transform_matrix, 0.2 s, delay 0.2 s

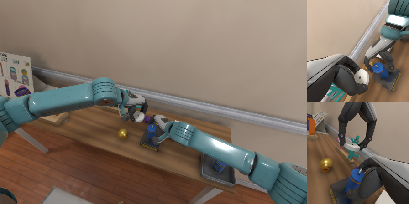R 459 135 875, -4 39 -92, 87 47 16, 59, tips 15 10 124, 21 84 125, 4 84 125. L 460 201 964, 0 0 -100, -92 40 0, 43, tips 16 -18 124, 21 -77 125, 4 -77 126. Base. Camera 127 25 1422, 67 22 -71, 31 -95 0
right matrix: -0.493 0.869 -0.037 0.459 0.793 0.467 0.391 0.135 0.358 0.164 -0.919 0.875; gripper: 0.059; thumb: 0.015 0.010 0.124; index: 0.021 0.084 0.125; middle: 0.004 0.084 0.125
left matrix: -0.396 -0.918 -0.002 0.460 -0.918 0.396 0.002 0.201 -0.001 0.002 -1.000 0.964; gripper: 0.043; thumb: 0.016 -0.018 0.124; index: 0.021 -0.077 0.125; middle: 0.004 -0.077 0.126
base: 0.000 0.000 0.000

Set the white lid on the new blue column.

right matrix: -0.182 0.981 0.070 0.459 0.706 0.080 0.703 0.134 0.684 0.178 -0.707 0.871; thumb: 0.015 0.009 0.124
left matrix: -0.565 -0.825 0.001 0.459 -0.825 0.565 -0.005 0.139 0.003 -0.004 -1.000 0.986; gripper: 0.029; thumb: 0.019 -0.056 0.111; index: 0.020 -0.049 0.118; middle: 0.004 -0.063 0.122
